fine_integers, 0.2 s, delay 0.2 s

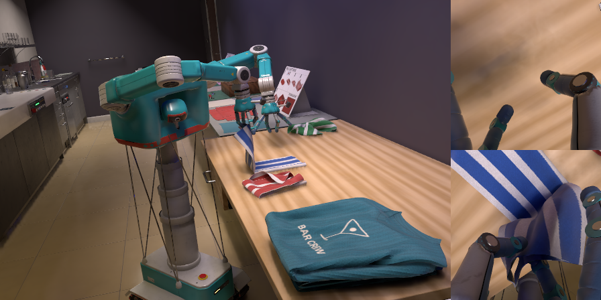R 452 49 967, 5 7 -100, -63 -77 -9, 0, tips 0 -7 120, 75 0 122, 0 4 119, -75 0 122. L 385 325 882, 17 -13 -98, 89 -41 21, 46, tips 0 30 123, 96 0 108, 0 -29 123, -96 0 108. Base. Camera 1406 -1206 1357, -63 72 -29, 77 63 -11
45225,4891,96701,-28788,10314,-434,0,0,-665,11975,7520,0,12173,0,426,11888,-7519,0,12181,38479,32509,88235,24827,15719,1112,4572,0,2965,12346,9646,0,10822,0,-2947,12348,-9621,0,10830,0,0,0

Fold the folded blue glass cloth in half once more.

45257,3101,96631,-28509,11030,-441,0,0,1388,10287,7528,0,12166,0,-2395,9234,-7528,0,12174,38289,33031,88255,24826,15727,1106,4577,0,2974,12345,9754,0,10809,0,-2958,12343,-9649,0,10805,205,-280,478
